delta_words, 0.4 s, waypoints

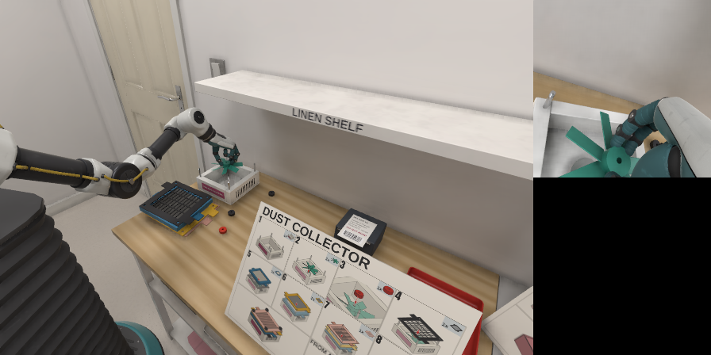R -166 524 906, 0 100 -1, 90 0 44, 23, tips 15 29 124, 24 67 125, 5 67 125, -10 43 56, -22 41 51. Base. Camera 647, -1 55 83, 100 1 0

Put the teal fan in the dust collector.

R right 2 down 38 tipaway 0 close 14t502519494i499490497m500491497r500500500l501500501 B500500500
